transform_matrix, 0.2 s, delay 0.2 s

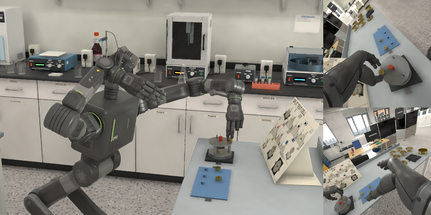R 369 -139 373, 52 63 -58, 82 -56 13, 96, tips 15 -12 123, 21 106 124, 4 106 125, -13 107 122, -28 104 102. L 548 232 118, 0 0 -100, -37 93 0, 27, tips 17 -26 124, 24 -68 126, 7 -67 125, -10 -40 59, -22 -39 54. Base. Camera 1179 -1576 819, -46 84 -29, 88 48 1
right matrix: 0.244 0.820 0.518 0.369 0.539 -0.559 0.630 -0.139 0.806 0.126 -0.578 0.373; gripper: 0.096; thumb: 0.015 -0.012 0.123; index: 0.021 0.106 0.124; middle: 0.004 0.106 0.125; ring: -0.013 0.107 0.122; little: -0.028 0.104 0.102
left matrix: -0.929 -0.371 0.003 0.548 -0.371 0.929 0.001 0.232 -0.003 0.000 -1.000 0.118; gripper: 0.027; thumb: 0.017 -0.026 0.124; index: 0.024 -0.068 0.126; middle: 0.007 -0.067 0.125; ring: -0.010 -0.040 0.059; little: -0.022 -0.039 0.054
base: 0.000 0.000 0.000

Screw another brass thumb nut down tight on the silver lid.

right matrix: 0.244 0.820 0.518 0.369 0.538 -0.559 0.631 -0.139 0.807 0.125 -0.578 0.372
left matrix: -0.850 -0.526 0.001 0.553 -0.526 0.850 0.001 0.164 -0.001 0.001 -1.000 0.132; thumb: 0.016 -0.025 0.124; middle: 0.006 -0.067 0.125; ring: -0.010 -0.040 0.065; little: -0.021 -0.039 0.059
